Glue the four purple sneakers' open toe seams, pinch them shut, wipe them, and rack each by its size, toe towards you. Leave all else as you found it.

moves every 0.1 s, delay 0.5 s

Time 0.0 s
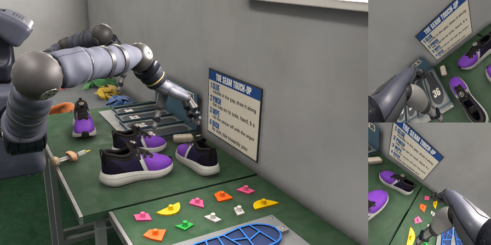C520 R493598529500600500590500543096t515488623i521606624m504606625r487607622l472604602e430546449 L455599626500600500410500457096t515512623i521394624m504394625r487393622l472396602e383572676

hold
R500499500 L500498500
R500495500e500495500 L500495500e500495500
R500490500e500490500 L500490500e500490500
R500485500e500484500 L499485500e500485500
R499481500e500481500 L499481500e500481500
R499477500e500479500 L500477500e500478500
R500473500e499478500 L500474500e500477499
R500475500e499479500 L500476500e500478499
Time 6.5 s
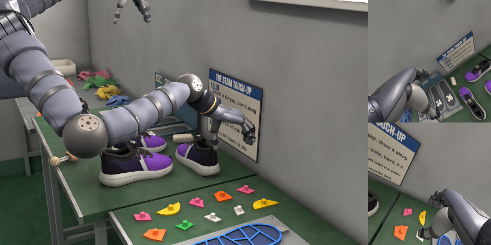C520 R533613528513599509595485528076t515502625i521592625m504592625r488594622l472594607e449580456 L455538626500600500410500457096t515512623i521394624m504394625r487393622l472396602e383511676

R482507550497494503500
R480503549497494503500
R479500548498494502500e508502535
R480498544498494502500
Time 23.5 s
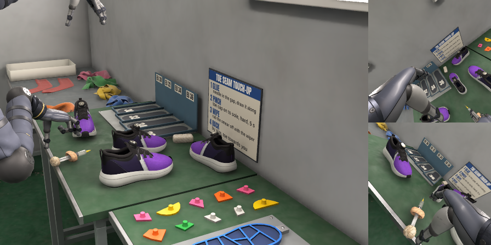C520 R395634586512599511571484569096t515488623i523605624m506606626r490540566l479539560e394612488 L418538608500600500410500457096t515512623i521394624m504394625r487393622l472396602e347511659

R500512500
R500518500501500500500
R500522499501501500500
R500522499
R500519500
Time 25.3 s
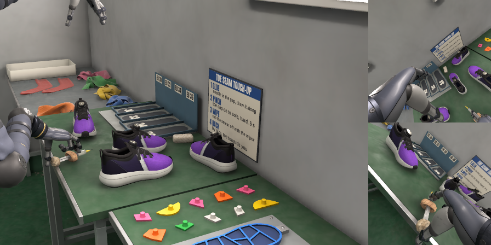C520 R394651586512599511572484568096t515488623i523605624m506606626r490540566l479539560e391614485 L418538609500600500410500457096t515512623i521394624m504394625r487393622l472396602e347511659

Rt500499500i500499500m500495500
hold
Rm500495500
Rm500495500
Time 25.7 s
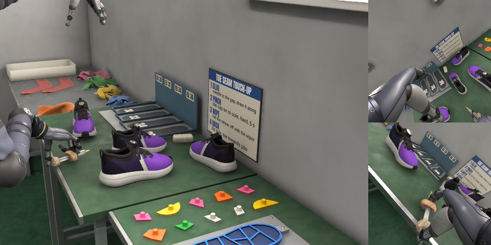C520 R394651586512599512572484568089t515494624i523596625m506600626r490540566l479539560e391614485 L418538609500600500410500457096t515512623i521394624m504394625r487393622l472396602e347511659

hold
Rt500503501i500498500m500499500r500500499
Rr500500498l500501499
Rl500501498
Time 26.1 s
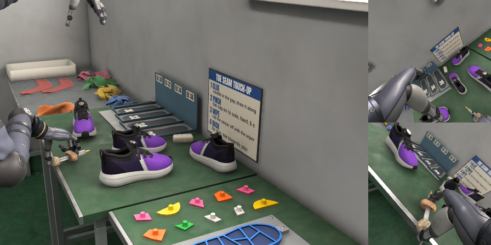C520 R394651586512599512572484568087t515493624i524595625m506596625r490540566l479539560e391614485 L418538609500600500410500457096t515512623i521394624m504394625r487393622l472396602e347511659

hold
Rr500501499
hold
R500499500t500503500r500500499l501500499
R500496500r500500499
R502491497
R503487493500502500500i500498501
R507485487499505501500
R513483481498507503500
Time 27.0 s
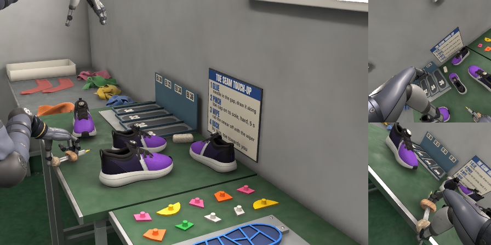C520 R394651586512599512572484568086t515494625i524595625m506595625r490541564l478540558e391614485 L418538608500600500410500457096t515512623i521394624m504394625r487393622l472396602e347511659

R522482477498510504500e509496490
R531483477497513505500e511495493
R539484484497515506500e512494501
R545485494497515506500e514494511
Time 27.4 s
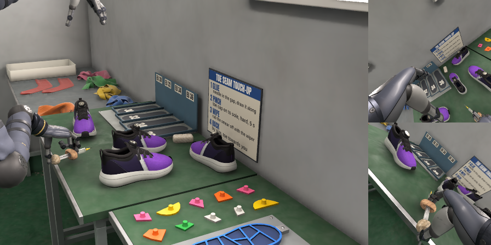C520 R395649585512599511572484568086t515494624i524594625m506595625r490541563l479540557e391613484 L418538609500600500410500457096t515512623i521394624m504394625r487393622l472396602e347511659

R549487504497514505500e516493520
R550488512497512504500e517491526
R550489517498511503500e518489530
R550490520498510503500e519487533
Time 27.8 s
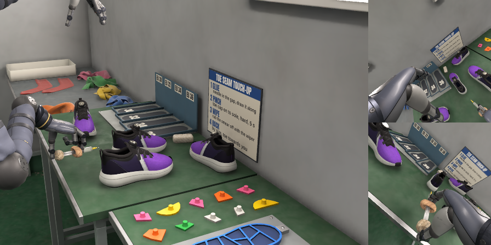C520 R404641576507599507582490556086t515494624i524594626m506595625r490541563l479540557e394612480 L418538608500600500410500457096t515512623i521394624m504394625r487393622l472396602e347511659

R550491522498509503500e519485534
R549491523499508503500e518482534
R549492524499507502500e517479534
R549493525499506502500e516476535
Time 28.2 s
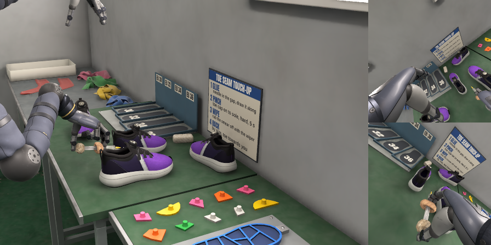C520 R424635576500600502592499538086t515494624i524594626m506595625r490541563l479540557e401609487 L418538608500600500410500457096t515512623i521394624m504394625r487393622l472396602e347511659

R545496524499506501500e514474534
R540500521499505501500
R534505516500504500500
R526511512500503500500e509480517
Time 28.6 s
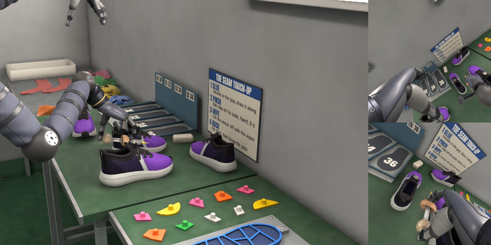C520 R445631585495600499597505525086t515494624i524594626m506595625r490541563l479540557e409602502 L418538609500600500410500457096t515512623i521394624m504394625r487393622l472396602e347511659

R518516507e509483510
R511517503e507489504
R505516501e504495501
R503512500e503497500
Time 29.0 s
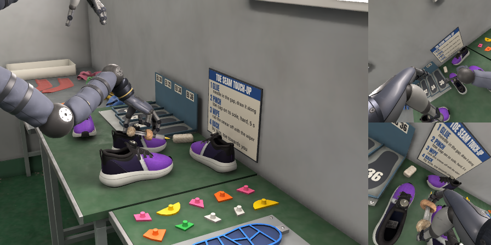C520 R464630595491600498598509517086t515494624i524594626m506595625r490541563l479540557e415591517 L418538609500600500410500457096t515512623i521394624m504394625r487393622l472396602e347511659

R502506500e502498500
Re501499499
hold
hold
